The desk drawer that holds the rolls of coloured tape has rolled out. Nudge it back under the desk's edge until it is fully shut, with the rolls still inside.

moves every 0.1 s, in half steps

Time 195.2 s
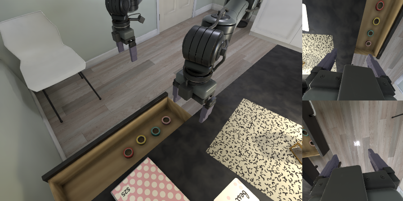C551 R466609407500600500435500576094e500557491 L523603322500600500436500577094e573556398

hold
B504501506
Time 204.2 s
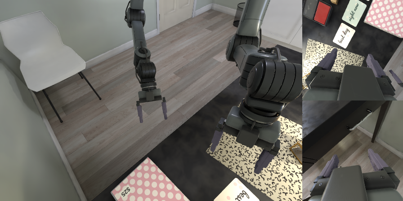C551 R494647341510565425401506491094e474593470 L546607284490595471418509557094e579589379

hold
hold
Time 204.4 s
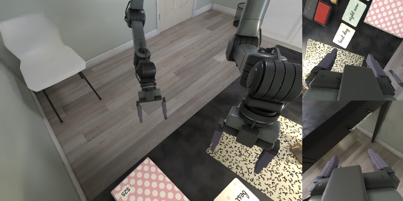C551 R494647341510565425401506491094e474593470 L546607284490595471418509557094e579589379

hold
hold
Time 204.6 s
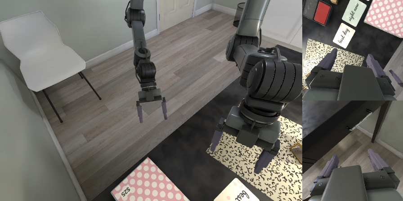C551 R494647341510565425401506491094e474593470 L546607284490595471418509557094e579589379

hold
hold
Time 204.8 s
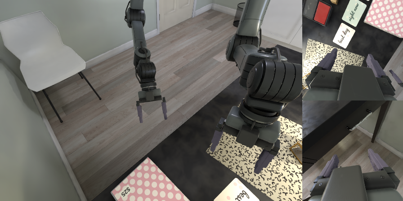C551 R494647341510565425401506491094e474593470 L546607284490595471418509557094e579589379

done
